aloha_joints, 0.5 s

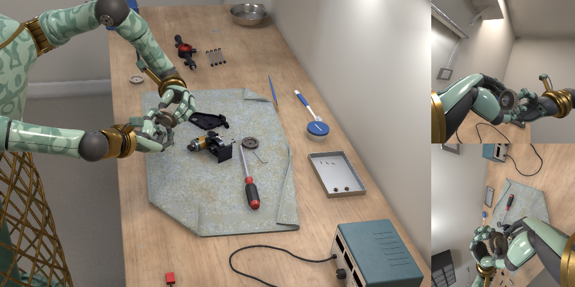R joints 101 3 63 52 8 -42 63, 480 149 264, -24 95 19, 42 28 -86, 12, tips 15 23 91, 15 58 91, 5 37 54. L joints 124 6 -26 102 -55 99 89, 483 155 264, 26 -94 -22, -88 -13 -46, 40, tips 12 -13 104, 21 -67 105, 5 -65 105. Torso joints 758. Camera 1055 -571 912, -42 67 -61, 83 56 5
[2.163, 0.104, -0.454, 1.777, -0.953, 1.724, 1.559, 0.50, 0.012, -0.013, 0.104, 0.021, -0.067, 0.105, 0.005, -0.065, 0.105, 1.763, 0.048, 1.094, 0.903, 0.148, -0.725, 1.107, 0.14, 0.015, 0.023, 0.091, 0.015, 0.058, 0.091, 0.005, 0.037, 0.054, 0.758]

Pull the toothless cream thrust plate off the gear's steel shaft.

[2.165, 0.101, -0.451, 1.780, -0.951, 1.723, 1.557, 0.31, 0.019, -0.054, 0.087, 0.018, -0.044, 0.099, 0.004, -0.044, 0.097, 1.763, 0.044, 1.094, 0.900, 0.148, -0.724, 1.109, 0.00, 0.017, 0.046, 0.077, 0.018, 0.038, 0.080, 0.005, 0.038, 0.052, 0.758]
